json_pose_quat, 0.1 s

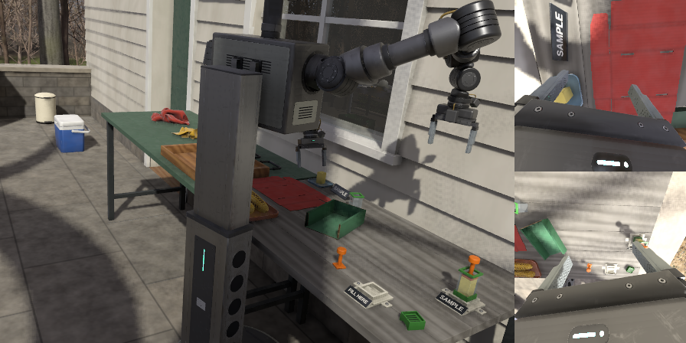R 368 -515 405, 0 0 -100, 0 -100 0, 110. L 569 137 122, -10 -28 -95, -86 51 -6, 110. Base. Camera -1098 -1022 724, 71 63 -31, 68 -72 9
{"right": {"position": [0.368, -0.515, 0.405], "rotation": [0.000, 1.000, 0.000, 0.000], "gripper": 0.110}, "left": {"position": [0.569, 0.137, 0.122], "rotation": [0.114, 0.483, -0.862, 0.101], "gripper": 0.110}, "base": [0.000, 0.000, 0.000]}

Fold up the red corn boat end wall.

{"right": {"position": [0.368, -0.516, 0.405]}, "left": {"position": [0.564, 0.159, 0.099], "rotation": [0.122, 0.565, -0.812, 0.078]}}
